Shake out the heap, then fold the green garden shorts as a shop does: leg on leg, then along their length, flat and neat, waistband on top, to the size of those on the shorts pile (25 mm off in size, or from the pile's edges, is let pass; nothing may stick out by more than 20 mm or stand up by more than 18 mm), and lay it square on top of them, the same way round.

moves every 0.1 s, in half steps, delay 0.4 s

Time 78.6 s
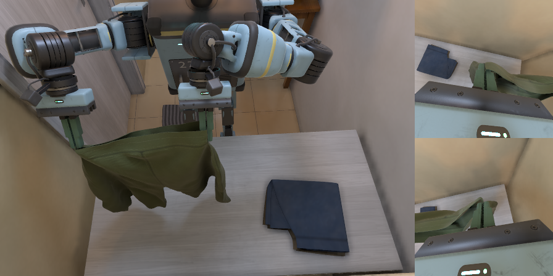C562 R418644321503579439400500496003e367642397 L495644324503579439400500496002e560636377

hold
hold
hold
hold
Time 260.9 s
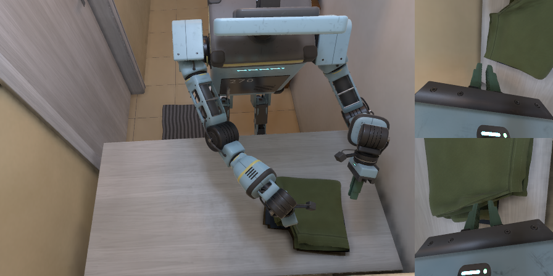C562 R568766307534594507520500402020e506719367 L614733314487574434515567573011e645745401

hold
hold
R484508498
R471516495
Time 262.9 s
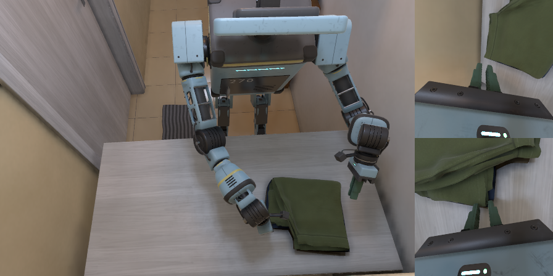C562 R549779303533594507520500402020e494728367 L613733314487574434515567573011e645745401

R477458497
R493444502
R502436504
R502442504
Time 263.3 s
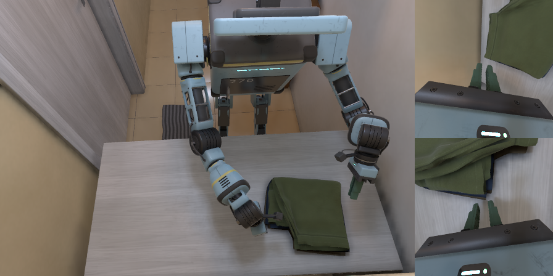C562 R542777301533594506520500402020e490730367 L614733314487574434515567573011e645745401

R500464503
hold
R500500500
hold
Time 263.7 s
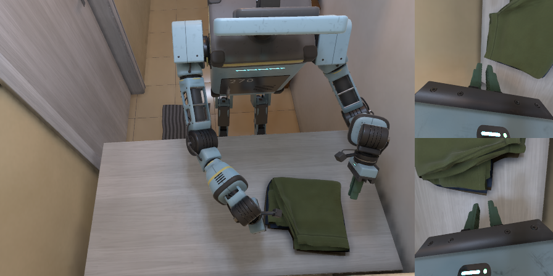C562 R540765302533594506520499402020e487728366 L614733314487574434515567573011e645745401

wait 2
R498504509501506486500
R498508516503510472500
R494510521504510468500
R497506520503510467500
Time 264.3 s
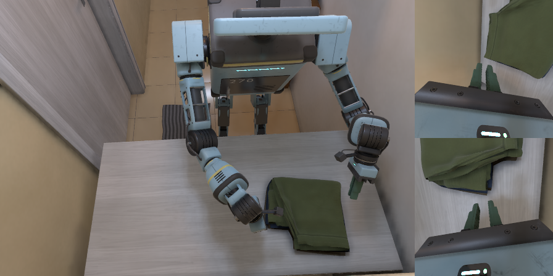C562 R540762302533594506520500402020e487727365 L613733314487574434515567573011e645745401

R497508520503512467500
R496506519503512467500
R494506518503510467500
R496506519503510467500
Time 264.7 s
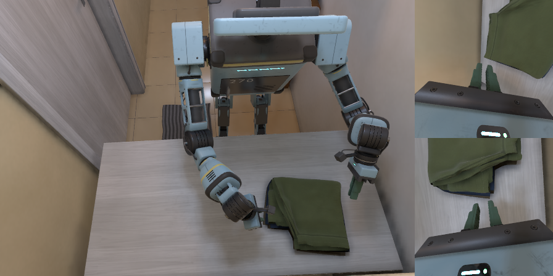C562 R540763305548587506514498401020e482735369 L613733314487574434515567573011e645745401

R496506519503512470500
R494506521503512470500
R494506521503510467500
R494506518501510468500
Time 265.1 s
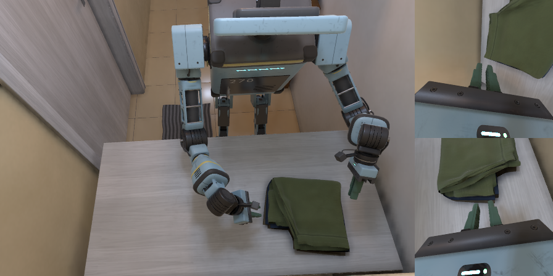C562 R539764309569573502505498400020e478747378 L613733314487574434515567573011e645745401

R496502509502506481500
hold
hold
hold
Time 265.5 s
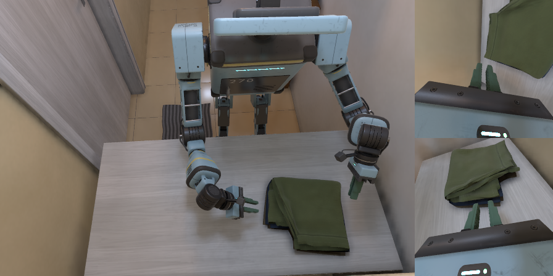C562 R538766314584554497496499400020e476756389 L613733314487574434515567573011e645745401

hold
hold
R502500501
hold
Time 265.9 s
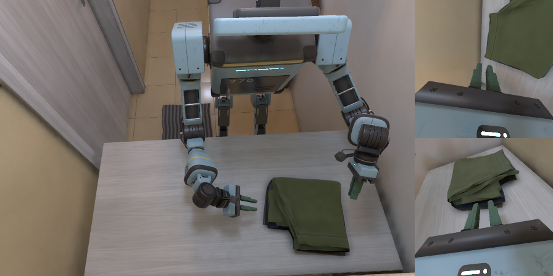C562 R537766315588547495494500400020e476758392 L614733314487574434515567573011e645745401

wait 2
L504528518494500501503e501528538
L509556534488500503497
L510568543483500502500
L512564544483500502497
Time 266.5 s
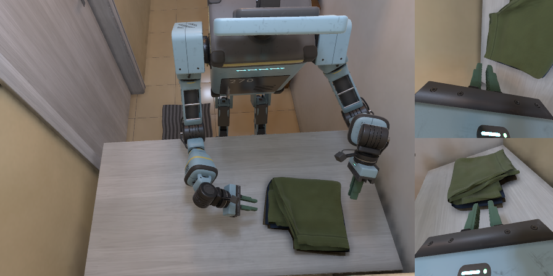C562 R538766315588547495494500400020e476758392 L613733314487574434515567573011e645745401

L510566543485500504500
L509564542483500502495e491532608
L509566542483500502500e483526608
L510564540486500502500e483516602
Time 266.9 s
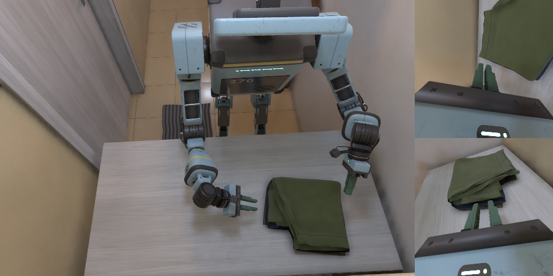C562 R538766315588547495494500400020e476758392 L615743320486569429514573567005e646753415

L507554530489500502500
L504546521493500502500
L504542515496500502500
L503538512497500500500
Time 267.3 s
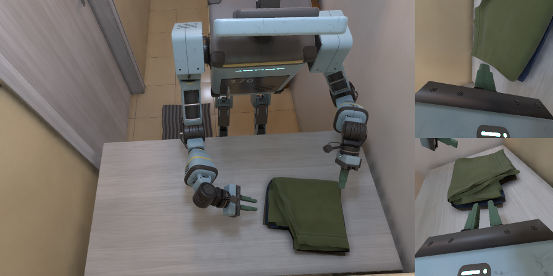C562 R538766315588547495494500400020e476758392 L617759330484558420512581557000e645760439

L501532508
L500524503
L499522502
L499520502
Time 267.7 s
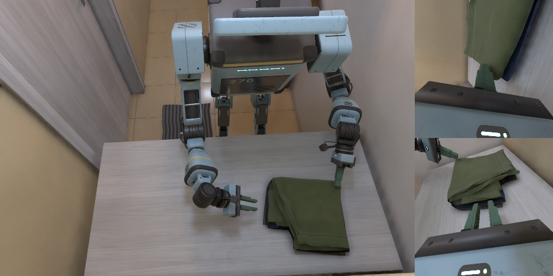C562 R538766315588547495494500400020e476758392 L618769335483553417510585552000e642760452

L500512503
hold
hold
hold
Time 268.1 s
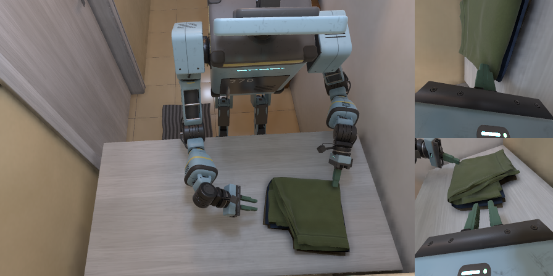C562 R538766315588547495494500400020e476758392 L618774336483553417510585552000e641760456

hold
L501494498e494504498
L501486498e495504496
L498482499e501502496
L498478499
L500472500
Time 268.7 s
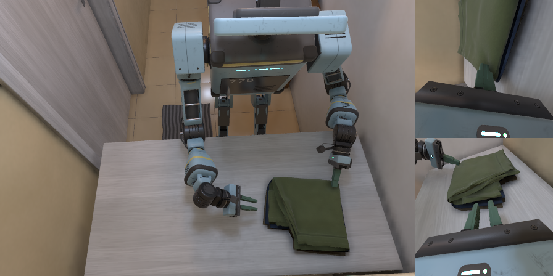C562 R538766315588547495494500400020e476758392 L618775336483553417510585552000e641760456

L500464500
L500460500
L502464501
L502478501
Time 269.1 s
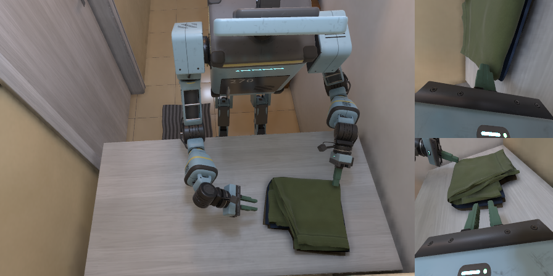C562 R538766315588547495494500400020e476758392 L618771336483553417510585552000e641761455

hold
hold
hold
L456510502503500500500e464520491
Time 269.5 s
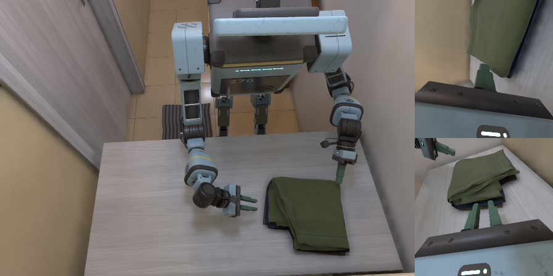C562 R538766315588547495494500400020e476758392 L619763336483553417511585552000e644760453

L413520502507500498500e434536478
L396522501508500499500e423538472
L403524502508500499500
L439528501506500499500
L477534500504500498500
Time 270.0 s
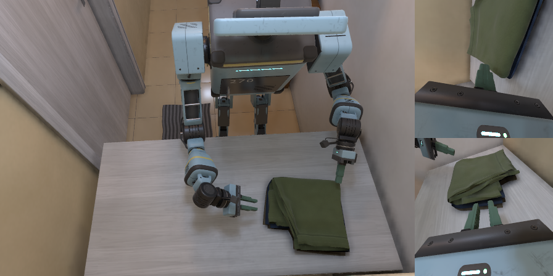C562 R538766315588547495494500400020e476758392 L615763337483554418511584553000e641761452

L496538502
L499536502503500500500
L499522502
L498504499
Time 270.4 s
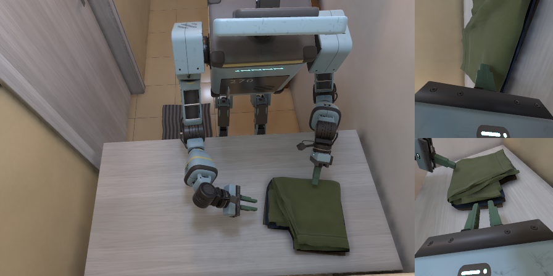C562 R537766315588547495494500400020e476758392 L597768337484558420512581557000e627768447

L494472501503500500500
L484444501508500499500
L458456499511500498500e468510446
L432484496514500498500e444514448
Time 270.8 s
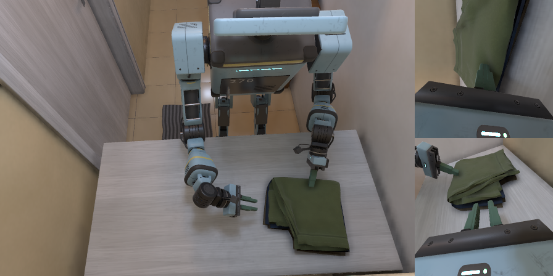C562 R538766315588547495494500400020e476758392 L595775337485560422512580559000e627768449

L418496498514500498500e436512449
L417496497512500497500e436506452
L417500497512500497500e435502453
L424502498514500498500e439500459
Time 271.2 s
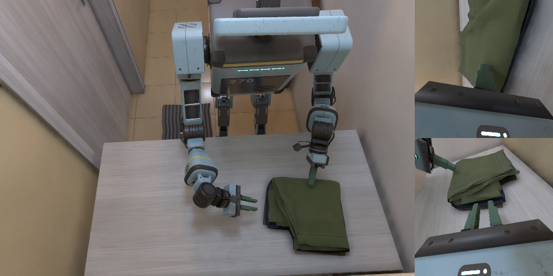C562 R538766315588547495494500400020e476758392 L591768337485564425513577563000e624769442

L450518500
L480532500506500499500
L496540502
L497538500
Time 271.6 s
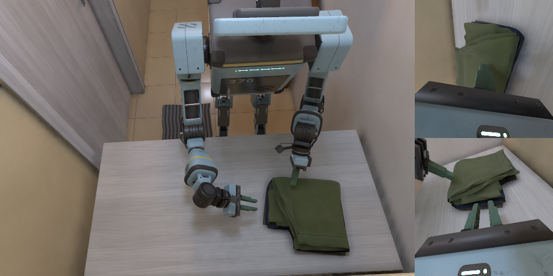C562 R538766315588547495494500400020e476758392 L573767336487571431514570570000e610770431

L497526500
L500504500
L500466497506500499500
L501438488508500499500
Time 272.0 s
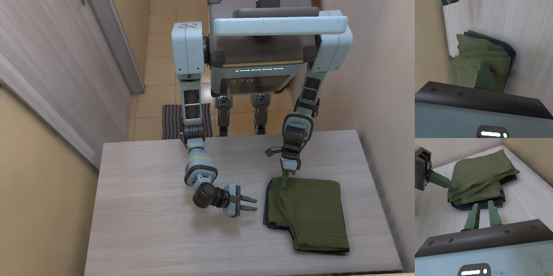C562 R538766315588547495494500400020e476758392 L566773336487575435515566574000e605771430

L504452465508500499500
L507484445510500497500
L510498434510500497500
L509502439508500499500e488480446
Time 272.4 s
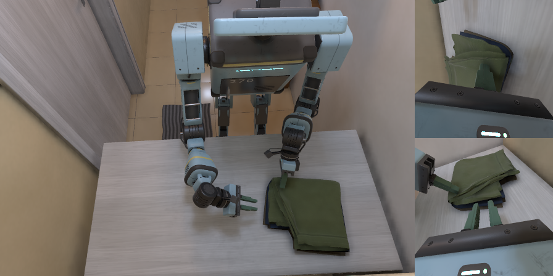C562 R538766315588547495494500400020e476758392 L566773336487576436515565575000e605771429

L506518462e493490477
L502534487e501502506
L501542498500500500500e506508519
L500540500e504508518
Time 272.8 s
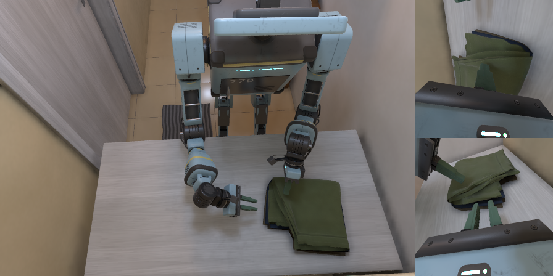C562 R538766315588547495494500400020e476758392 L567767326489581442516559579000e602767414

L501526498
L500504500
L500464497
L503436490
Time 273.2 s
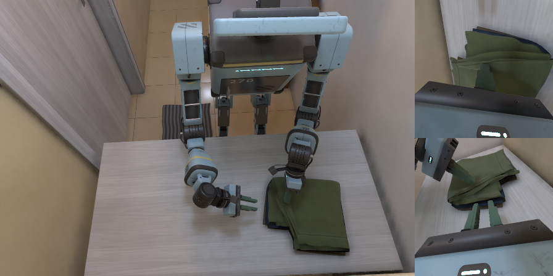C562 R538766315588547495494500400020e476758392 L568773321489582444516557580000e602766413

L510452467
L517486445
L520502434
L519506439
